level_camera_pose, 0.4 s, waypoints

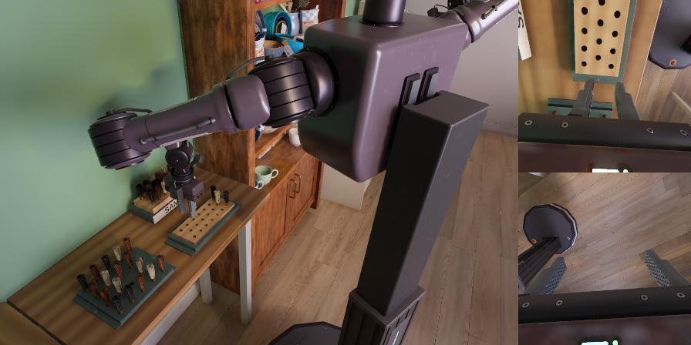R 610 349 1157, 0 100 0, 79 0 61, 110. L -216 707 825, 0 100 0, 87 0 -50, 29. Base. Camera 839, 0 56 83, 100 -1 0
R652587539500600500579500561110 L446677456500600500587500450029 B500500500

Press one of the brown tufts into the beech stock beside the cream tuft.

L431685424500600500587500450029
